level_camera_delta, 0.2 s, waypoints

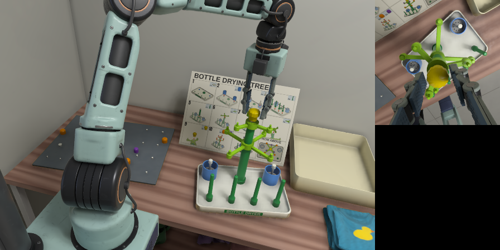R 222 435 728, 1 100 0, 86 -1 -50, 42. Base. Camera 747, 3 57 82, 100 -5 0

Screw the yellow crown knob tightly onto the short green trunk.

R500500500500482500500 B500500500
